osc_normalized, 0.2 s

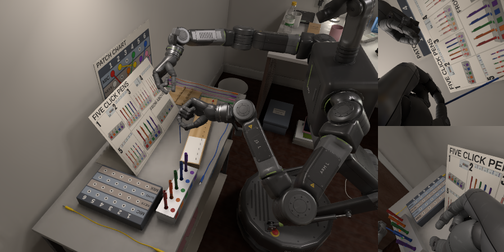R 629 92 1058, -44 72 -53, 89 42 -17, 4, tips 15 33 124, 16 61 125, 6 43 75, -10 40 66, -21 39 60. L 569 259 1048, 81 51 -29, -53 85 0, 0, tips 18 -39 107, 19 -52 108, 6 -45 65, -10 -43 57, -22 -41 52. Base. Camera 441 916 1695, 10 -71 -70, -99 -14 0

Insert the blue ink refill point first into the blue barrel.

[0.000, 0.000, 0.000, 0.000, 0.000, 0.000, 0.91, 0.000, 0.000, 0.000, 0.000, 0.000, 0.000, 0.000, 0.000, 0.000, 0.000, 0.000, 0.000, 0.000, 0.000, 0.000, -0.040, 0.232, 0.039, 0.012, 0.003, 0.186, 1.00, 0.000, 0.000, 0.000, 0.000, 0.000, 0.000, 0.000, 0.000, 0.000, 0.000, 0.000, 0.000, 0.000, 0.000, 0.000, 0.000, 0.000, 0.000]
